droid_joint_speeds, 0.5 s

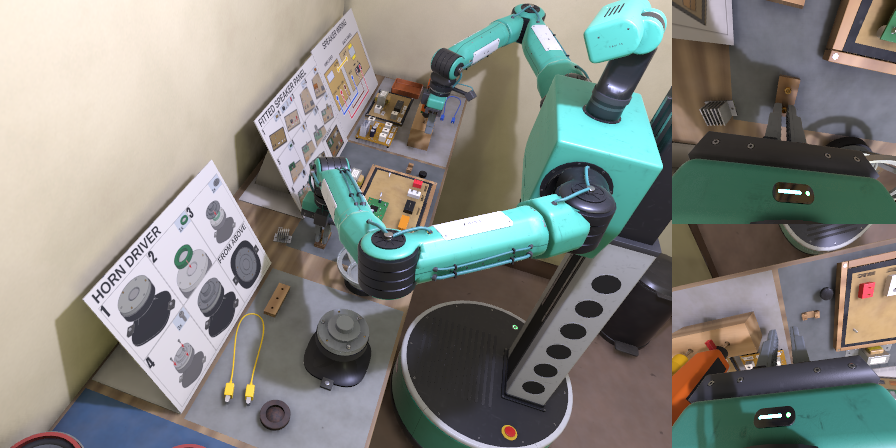R joints 111 71 -115 134 -89 82 63, 405 -310 129, 0 0 -100, 2 100 0, 19. L joints 86 40 -100 101 84 -78 -29, 581 182 26, 1 0 -100, -100 2 -1, 8. Torso joints 564. Base. Camera 371 1124 950, 14 -73 -67, -95 -29 12

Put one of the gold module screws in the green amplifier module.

[0.00, 0.00, 0.00, 0.00, 0.00, 0.00, 0.00, 0.83, 0.06, 0.01, 0.05, 0.07, 0.05, -0.09, 0.18, 1.00, 0.000, 0.000, 0.000, 0.000]
